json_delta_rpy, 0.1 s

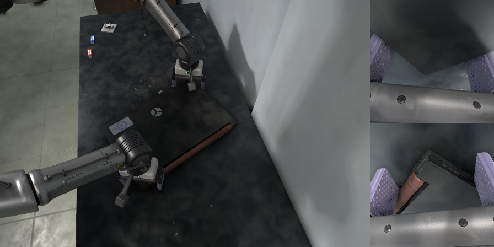R 553 108 30, 1 -1 -100, -93 -37 0, 94. L 483 519 24, 0 1 -100, -91 -40 0, 94. Base. Camera 811 -100 755, -28 50 -82, 87 49 0

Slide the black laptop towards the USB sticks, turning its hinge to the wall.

{"right": {"position": {"x": -0.8, "y": -1.1, "z": 0.4}, "rotation": {"roll": -0.3, "pitch": -0.2, "yaw": 0.6}}, "left": {"position": {"x": -5.8, "y": -2.0, "z": 0.4}, "rotation": {"roll": -0.1, "pitch": 0.2, "yaw": 0.7}}}
